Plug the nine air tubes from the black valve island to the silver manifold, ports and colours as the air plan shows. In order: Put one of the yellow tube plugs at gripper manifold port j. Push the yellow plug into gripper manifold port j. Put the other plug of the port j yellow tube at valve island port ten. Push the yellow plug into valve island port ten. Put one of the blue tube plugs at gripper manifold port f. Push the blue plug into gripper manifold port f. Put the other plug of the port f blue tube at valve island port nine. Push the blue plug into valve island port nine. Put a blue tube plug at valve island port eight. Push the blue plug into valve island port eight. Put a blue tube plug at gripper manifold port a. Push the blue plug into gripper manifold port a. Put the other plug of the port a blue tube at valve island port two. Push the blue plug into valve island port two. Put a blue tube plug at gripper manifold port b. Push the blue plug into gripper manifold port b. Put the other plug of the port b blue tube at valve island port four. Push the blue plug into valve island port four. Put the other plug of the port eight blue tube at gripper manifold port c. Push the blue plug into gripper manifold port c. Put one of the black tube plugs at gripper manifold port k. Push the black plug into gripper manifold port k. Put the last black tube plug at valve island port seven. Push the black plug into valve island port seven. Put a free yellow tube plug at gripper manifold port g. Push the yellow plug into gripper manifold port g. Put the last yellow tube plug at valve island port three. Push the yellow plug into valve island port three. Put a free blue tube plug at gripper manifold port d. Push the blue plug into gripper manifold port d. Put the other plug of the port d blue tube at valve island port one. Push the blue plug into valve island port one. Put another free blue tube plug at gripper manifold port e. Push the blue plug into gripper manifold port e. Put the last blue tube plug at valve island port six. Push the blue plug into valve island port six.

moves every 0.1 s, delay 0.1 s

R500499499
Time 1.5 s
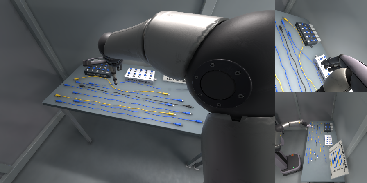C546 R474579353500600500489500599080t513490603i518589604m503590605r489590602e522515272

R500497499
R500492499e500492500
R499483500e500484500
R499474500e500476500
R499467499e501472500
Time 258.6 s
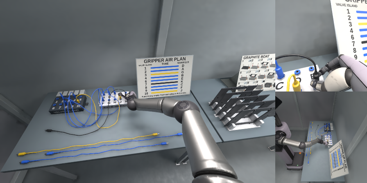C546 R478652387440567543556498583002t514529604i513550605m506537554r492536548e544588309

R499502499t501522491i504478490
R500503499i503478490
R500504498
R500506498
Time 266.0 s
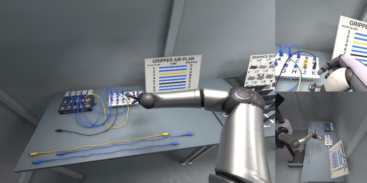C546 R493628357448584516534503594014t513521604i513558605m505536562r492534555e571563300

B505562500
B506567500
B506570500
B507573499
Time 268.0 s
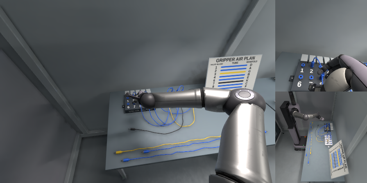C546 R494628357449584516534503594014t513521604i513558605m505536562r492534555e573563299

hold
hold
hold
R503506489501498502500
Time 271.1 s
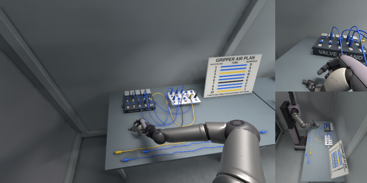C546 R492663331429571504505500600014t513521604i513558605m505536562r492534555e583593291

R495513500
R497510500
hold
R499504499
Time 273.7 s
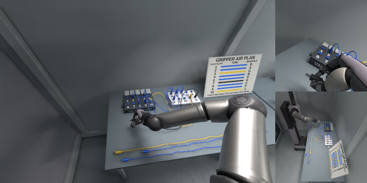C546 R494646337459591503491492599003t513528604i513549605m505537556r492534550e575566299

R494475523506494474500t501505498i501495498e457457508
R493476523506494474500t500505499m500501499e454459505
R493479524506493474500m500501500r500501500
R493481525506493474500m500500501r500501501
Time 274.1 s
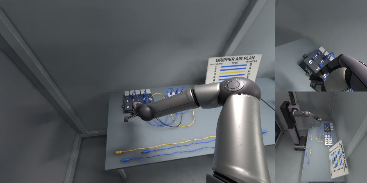C546 R493639344485599507482490598003t513527604i513550605m506537554r492535548e562553302

R494484525507493474500
R494487526507493474500
R494490527507493474500
R495492528506493474500t501506499i500495499
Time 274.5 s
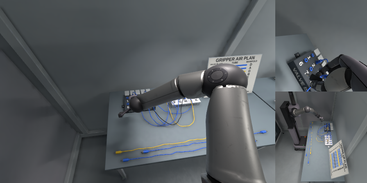C546 R492634352511598514472490595003t513527604i514550605m506537555r492536549e548544302

R495495529506494475500t501506498
R495497529506494475500
R495500528506493475500t501506498i501493498
R495503526507493474500t500504499i501494498
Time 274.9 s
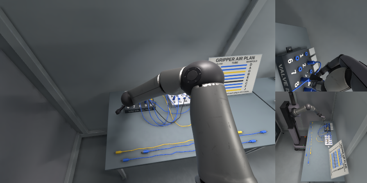C546 R492632362538590522462493592003t514528604i513550606m506537555r492536549e531544302

R495507524507493475500t500506499i501493498
R495517523506494479500t500507498i501492497m500500499r500500499
R496526522504496485500t500507498i501494498
R497531518503497490500t500506498
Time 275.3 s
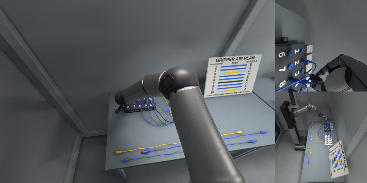C546 R491634369556577530455498589003t514527604i513550605m506537555r492536549e523549303

R498529513502498493500
R499521507t500507498i501493498
Rt500505499i501495499m500500501
Rr500500501
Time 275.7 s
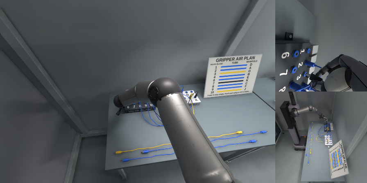C546 R491643375562571533452500588003t514527604i513550605m506537554r492536548e517559305

hold
hold
hold
hold
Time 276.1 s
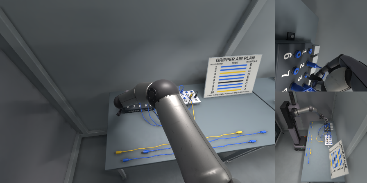C546 R491644375562571534452500588003t514527604i513550606m506537555r492536549e517560305

R498506497503500494500
R497512496505500488500
R496515495505500488500
R497513497504500491500e490520500
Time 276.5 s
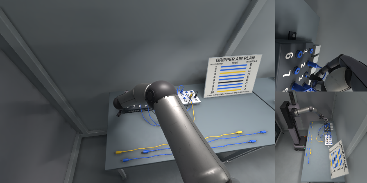C546 R491645375565567535452500588003t514527604i513550606m506537555r492536549e515561305

R499510498e499515502
R500508498e503512503
R500507499e506510503
R500506499e505509503
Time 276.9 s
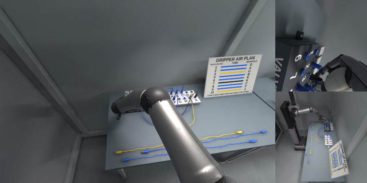C546 R491649374570561537452501588003t514527604i513550606m506537555r492536549e513568305

R500505499
R500504499
hold
hold
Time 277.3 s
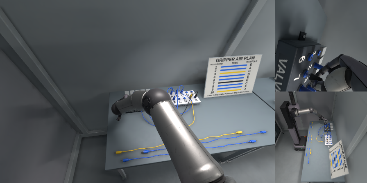C546 R491651374570561537452501588003t514527604i513550606m506537555r492536549e514570305

hold
hold
R500501500t501507498i501493498
Rt501509497i501491496m500500499r500500499
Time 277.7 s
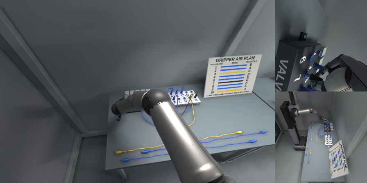C546 R490651374570561537452501588003t513527604i513550606m506537555r492536549e514570305

R500503500i501490496
R500505499t501512496i502488496m500501498r500500498
R500506499t501514495i502487495
R500507499t503516494i503485494
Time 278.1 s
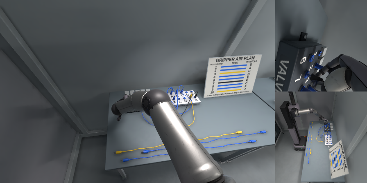C546 R490652374570561537452501588003t513528604i513549605m506537554r492536548e514570306

Rt503518493i503482492
Rt504519492i504480491
R500503499t504520492i504479490
Ri504479491
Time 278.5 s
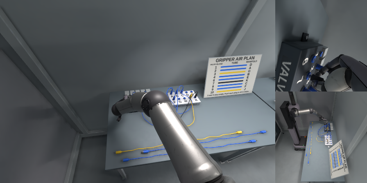C546 R490653374570560538452501588002t512529604i513549605m506538553r492536547e513571306

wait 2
R500502499t503510497i502489496
R500500499499500502500t501500500i500500499
R501498500496500507500t500498500i500501500
R502494500492500514500t500497500i500502500
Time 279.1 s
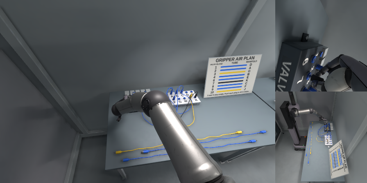C546 R490653374570561537452501588004t512528604i513551605m506538553r492536547e513571306

R503491501489500520500i500502500
R504489501488500523500
R504488501488500524500
R503489501488500524500i500501500m500498503r500499504
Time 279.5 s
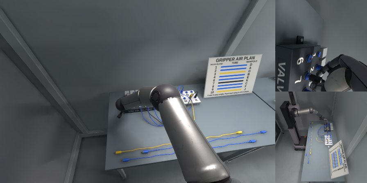C546 R491652374556577530452501588007t512525604i513553605m506538553r492536547e520566307

R503489502488500524500t501499500i500501500m500499503r500498505
R503489502487500524500i500501500m500499506r500498506
R504489502487500525500r500499505
R504490502488500524500
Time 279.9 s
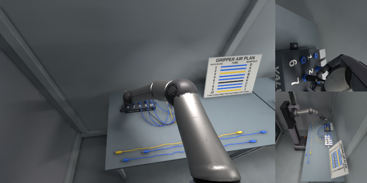C546 R491649374535592519452501588008t512525604i513554605m506536557r492534552e531562308

R503492501492500518500m500500502
Rt500499501m500500502
Rr500500501
Rm499500502
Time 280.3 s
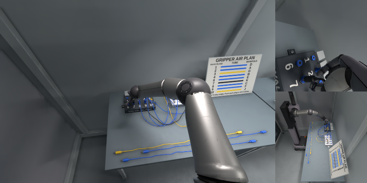C546 R491647375518598510452499588009t512524604i513554605m506536561r492533555e540561308

hold
hold
Ri499501500
hold
hold
R500500499
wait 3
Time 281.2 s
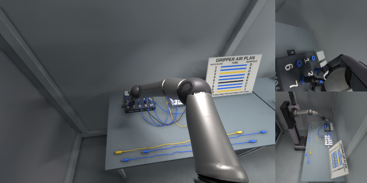C546 R492647375517598510452499588009t512523605i513555605m505536562r492533556e541561308

R499499498t500505500i500496500
Rt500506500
R498500498t500506500i500495500
Rt500504500i500495500
R499502498499500500500t501505499i501496499r500500499
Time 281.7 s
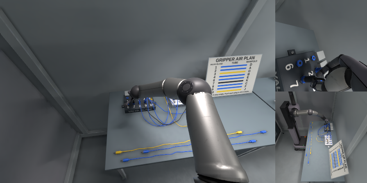C546 R492647375517598510452499588003t512528605i513551605m505536562r492533556e541561308

R499503499t501509497i501492497m500500498r500500498
R500509499t501509497m501500497r500500497
R500514499i501493498
R501517499m500500497r500500498
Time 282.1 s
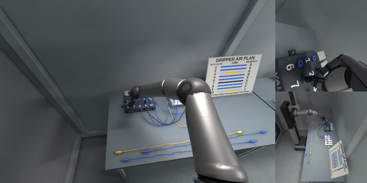C546 R491648375517598510452500588000t512531604i513548605m505536560r492534554e540561309

R501518499r500500498
R501518499m500500498r500501498
R500513500
R500509499
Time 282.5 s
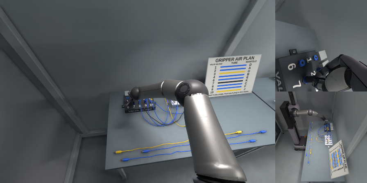C546 R491650376517598510452499588000t511531604i513548605m505537558r492534551e540563310

R500506499
R500505499
hold
hold
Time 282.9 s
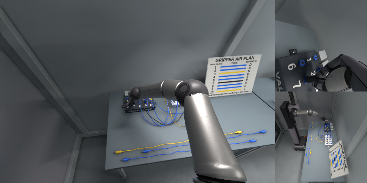C546 R491650375517598510452499588000t511531604i513548605m506537557r492534551e540563309

hold
R500503498i501494498
R500500498t502504499i500497499m500500501r500500501
R498492498t502498500i500502500m500499503r500500503
R496481497t502494500i500505500m500500504r500499505e504488497
R493467496500501499500t501493500i499506500m500500504e504481495
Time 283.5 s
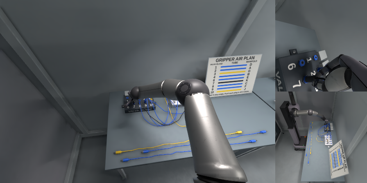C546 R491649374517598509452500588000t511531604i513549605m506536558r492534552e540562309

R494455494501503499500
R502451490501504498500i499502500
R515453487501506497500
R533465484501506496500
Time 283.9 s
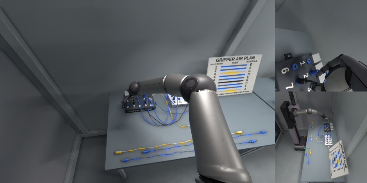C546 R490638373518598510454500589008t512525604i513554605m506536562r492533556e542555307

R548478482501507496500
R558489481501506496500
R561494480501506497500
R560496480501506497500
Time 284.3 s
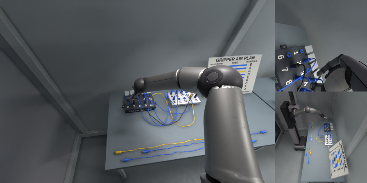C546 R505629368523597510461500592008t512524604i513554605m506536562r492534556e554545301

R556497481501506497500e542492480
R551497483500505497500
R544498486500504498500
R530498490500503498500
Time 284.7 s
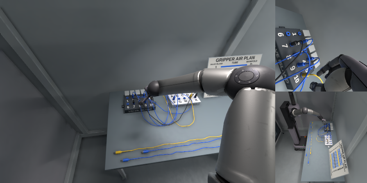C546 R520629363526596509465500594008t512524604i513554605m506536562r492534556e563543296

hold
hold
hold
hold
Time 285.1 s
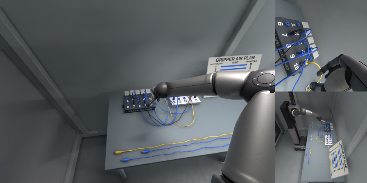C546 R528628361528596509468501595008t512524604i513554605m506536562r492534556e568542293

hold
hold
hold
R499499500
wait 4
B498495500
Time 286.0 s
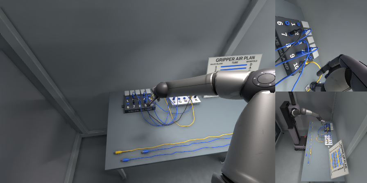C546 R528628361528596508468501595008t512524604i513554605m506536562r492534556e568542293

B494486500
B489475500
B484465500
B481456500
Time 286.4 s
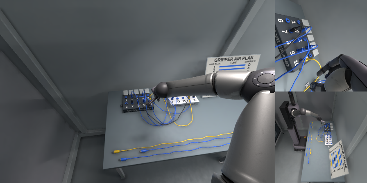C546 R529628361528596508468501595008t512524604i513554605m506536562r492534556e570542292

B478449500
B475443500
B472439501
B471436501
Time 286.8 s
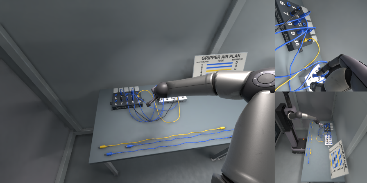C546 R528628361528596508468501595008t512524604i513554605m506536562r492534556e569542293

B471435500
B472435500
B473438500
R498499500 B475443500
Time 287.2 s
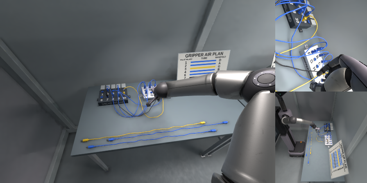C546 R528628361528596509468501595008t512524604i513554605m506536562r492534556e571542292

B478449500
B481457500
B484465500
B489475500
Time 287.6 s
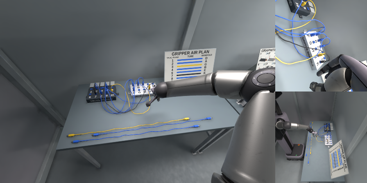C546 R527628361527596509468501595008t512524604i513554605m506536562r492533556e567542293

B494485500
hold
hold
hold
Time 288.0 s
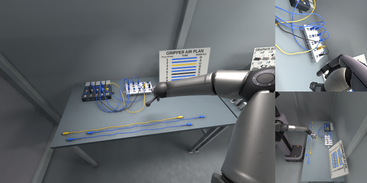C546 R527628361528596509468501595008t512524604i513554605m506536562r492534556e567542293

hold
hold
hold
hold
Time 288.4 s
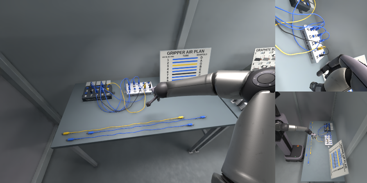C546 R528628361528596508468501595008t512524604i513554605m506536562r492534556e568542293

hold
R511504496500501499500
R525509492501503498500
R540514487501505498500
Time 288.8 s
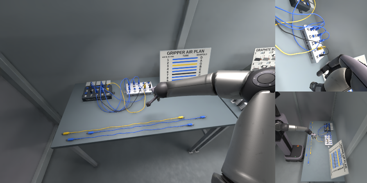C546 R528628361528596508468501595008t512524604i513554605m506536562r492533556e569542293

R549518484501506497500
R555520482501506497500e535514481
R558522481501507497500e537517479
R559522481501507496500e537519477
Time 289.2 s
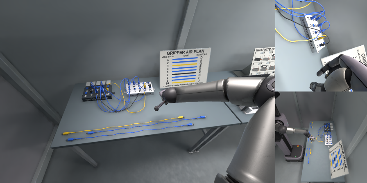C546 R542633357531595508473501596008t512524604i513554605m506536562r492534556e576544289

R558523481501507496500
R553528483501506496500
R545532486501505497500
R533536491501504498500
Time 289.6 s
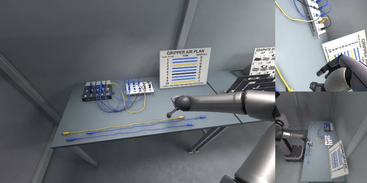C546 R560640352535594507480500598008t512524604i513554605m506536562r492534556e587550282

R523536495
R515533498500502499500
R509527499
R504518499500501499500
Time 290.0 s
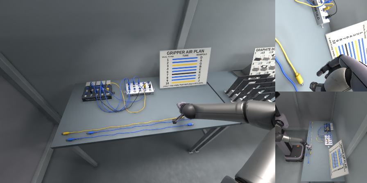C546 R569651350536593506483500599008t512524604i513554605m506536562r492534556e590557282

R501510499
hold
hold
hold
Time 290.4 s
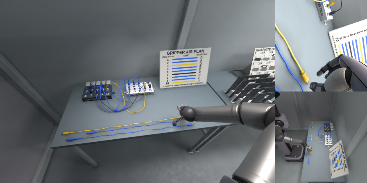C546 R570656350537593506484500599008t512524604i513554605m506536562r492533556e590560283

hold
R492511503501500493500
R486522506503500485500
R488527507504500479500e467521538
R495525505504499476500e468523534
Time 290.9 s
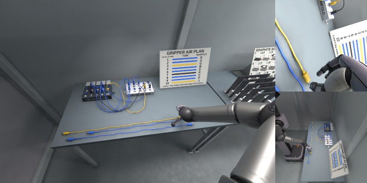C546 R569660351545589507485500599008t512524604i513554605m506536562r492534556e584563291

R502519503504499476500
R506514501504499477500
R504509504503500483500
R502505506502500489500
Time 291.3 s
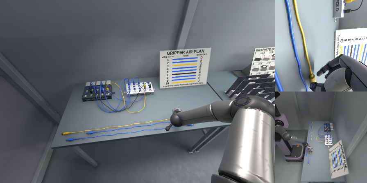C546 R570665352563577510484500599008t512524604i513554605m506536562r492533556e578567297

R500504506
R500504503
R500504501
hold
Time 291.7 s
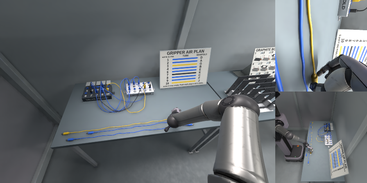C546 R571667354570571511484500599008t512524604i513554605m506536562r492533556e574570300

hold
hold
Rt501505499i501496499m500500499r500500499
Rt501506499i501495499m500500497r500500497
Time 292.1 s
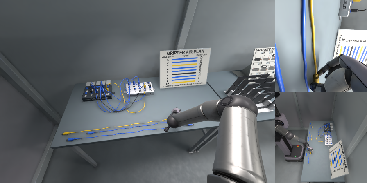C546 R571667354570571511484500599008t512524604i513554605m506536562r492533556e573571300

R499499499t501507499i501494499
Rt501506499i501494499m500500497
Rt501506498i501493498m500500497r500500498
Rt501504498i501494498r500500498
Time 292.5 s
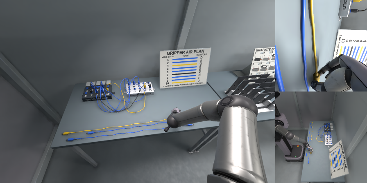C546 R571667354570571511484500599003t513528604i513551605m506536559r492534553e573571300

Rt500501499i500498499m500500497r500500498
Rt500501500r500500498
R499498500t500503500i500498500r500501498
R499491500500500501500m500501499
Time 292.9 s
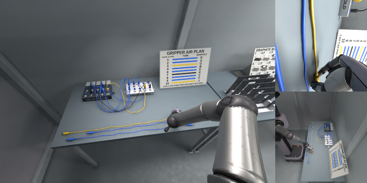C546 R571667354570571511484500599004t513527603i513551604m506537556r492534551e573571300

R497481500501501502500
R494467499502503507500t500504499i501496499r500501500
R488457498503505513500i501495498e522473480
R479455499504507519500
